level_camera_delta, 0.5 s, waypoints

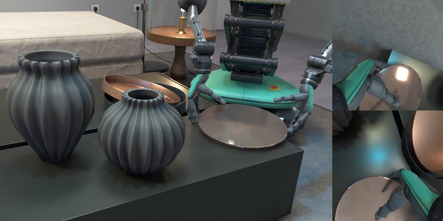R 177 484 1219, 58 72 -38, -71 67 20, 96, tips 15 -15 122, 22 104 125, 4 124 121, -12 107 122, -28 104 102. L 431 469 1180, -87 44 -21, -49 -83 28, 96, tips 15 12 123, 21 -106 124, 4 -106 125, -12 -107 121, -28 -104 102. Camera 810, 2 37 93, 100 -5 0

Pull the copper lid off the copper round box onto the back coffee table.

R508510498499500497500t500501501i498487503m500500499r500493502 L490508502500500503493t500500500m499514502r500504502
